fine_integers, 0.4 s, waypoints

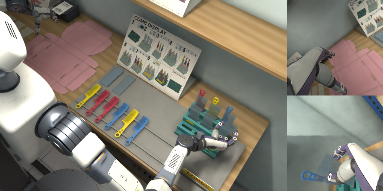R 598 -565 181, 100 -1 -2, -1 -98 -22, 46, tips 15 14 124, 23 75 125, 6 75 125, -10 42 56, -22 42 51. L 468 391 294, 0 0 -100, -100 0 0, 96, tips 15 12 123, 21 -106 124, 4 -106 125, -13 -107 122, -28 -104 102. Camera -146 -618 1272, 48 33 -81, 61 -79 4
59781,-56548,18119,-21222,2437,-20901,4648,1533,1368,12427,2296,7532,12534,592,7499,12523,-1044,4230,5586,-2200,4179,5075,46802,39124,29414,22218,-22207,0,9600,1506,1196,12310,2111,-10564,12424,397,-10617,12530,-1255,-10691,12154,-2813,-10437,10222

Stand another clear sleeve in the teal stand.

59721,-56126,17294,-21441,1841,-21287,3206,1433,2768,12227,2255,6891,12442,609,6737,12333,-1044,4330,5586,-2141,4137,5087,46808,39120,29413,22221,-22210,-4,9600,1503,1195,12310,2112,-10563,12425,397,-10616,12531,-1257,-10692,12153,-2814,-10437,10222
